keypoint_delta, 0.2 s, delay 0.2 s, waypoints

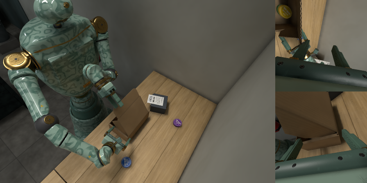R -65 875 354, 36 51 78, 83 21 -52, 110. L -73 662 423, 61 59 -53, 45 -81 -38, 62. Base. Camera 977, 3 79 61, 100 -4 0

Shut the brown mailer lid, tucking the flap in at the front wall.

R501507514508503500505499493 L507508494500501500500501500 B500500500
